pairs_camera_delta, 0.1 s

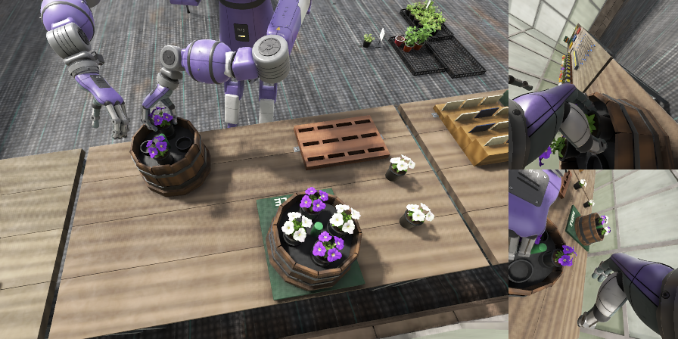R -394 -112 700, -21 89 40, 92 32 -22, 77, tips 14 1 124, 21 92 126, 4 92 125, -13 93 122. L -311 -158 881, 13 79 60, 96 -25 12, 53, tips 15 -10 124, 21 -76 125, 4 -78 125, -12 -73 121. Base. Camera 838, -3 -51 -86

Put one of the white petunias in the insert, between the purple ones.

R: position x=+0 y=+10 z=-3 rotation rx=+2.3 ry=+5.1 rz=+6.3 grip=+1 thumb thumb_x=+0 thumb_y=+0 thumb_z=+0 index index_x=+0 index_y=+1 index_z=+0 middle middle_x=+0 middle_y=+0 middle_z=+0 ring ring_x=+0 ring_y=+0 ring_z=+0 | L: position x=+0 y=+0 z=+0 grip=+17 thumb thumb_x=+0 thumb_y=+9 thumb_z=+0 index index_x=+0 index_y=-13 index_z=+0 middle middle_x=+0 middle_y=-12 middle_z=+0 ring ring_x=+0 ring_y=-15 ring_z=+0 | base forward=+0 left=+0 turn_left=+0.0
